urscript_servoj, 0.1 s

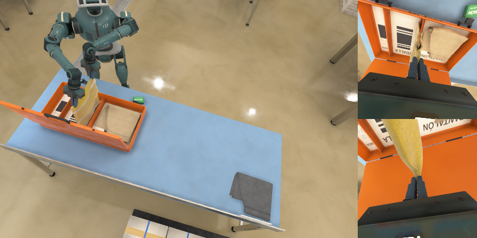R joints 110 10 -111 43 -88 78 -121, 698 -174 365, 42 -22 -88, 46 89 0, 4. L joints 127 3 -113 78 122 -69 39, 488 -64 369, 22 -12 -97, 46 89 -1, 4. Torso joints 448. Base. Camera 1516 138 1599, -45 22 -87, 21 97 14
servoj([1.9195, 0.1704, -1.9295, 0.7451, -1.5440, 1.3676, -2.1104]) # right
rq_move(246) # right
servoj([2.2189, 0.0443, -1.9677, 1.3666, 2.1325, -1.2123, 0.6876]) # left
rq_move(246) # left
set_torso([0.448])
set_base([0.000, 0.000, 0.0000])

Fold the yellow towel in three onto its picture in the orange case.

servoj([1.9336, 0.1701, -1.9260, 0.7416, -1.5445, 1.3760, -2.1162]) # right
rq_move(251) # right
servoj([2.2279, 0.0397, -1.9548, 1.3454, 2.1415, -1.2382, 0.6865]) # left
rq_move(253) # left
set_base([0.000, 0.000, 0.0001])
